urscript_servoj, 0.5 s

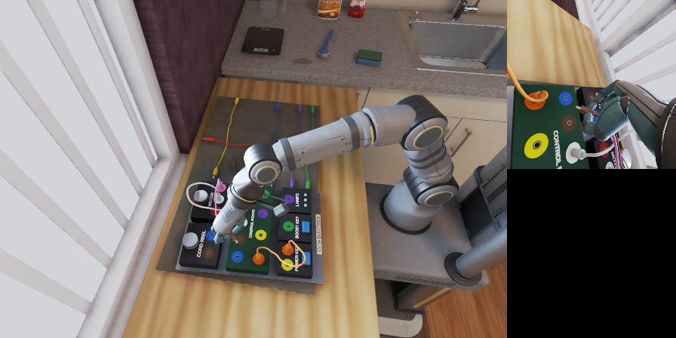R joints -12 24 10 79 9 47 -28, 546 216 979, -3 -8 -100, 73 67 -8, 2, tips 14 28 91, 15 46 93, 5 37 53. Torso joints 466. Base. Camera 448 507 1623, 9 -61 -79, -99 -14 -1
servoj([-0.2136, 0.4266, 0.1681, 1.3734, 0.1583, 0.8124, -0.4852])
rq_move(250)
set_thumb([0.014, 0.028, 0.091])
set_index([0.015, 0.046, 0.093])
set_middle([0.005, 0.037, 0.053])
set_torso([0.466])
set_base([0.000, 0.000, 0.0000])

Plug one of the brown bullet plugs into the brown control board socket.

servoj([-0.5668, 0.3418, -0.0932, 1.4871, -0.3384, 0.7501, 0.2315])
rq_move(255)
set_thumb([0.015, 0.039, 0.085])
set_index([0.017, 0.036, 0.086])
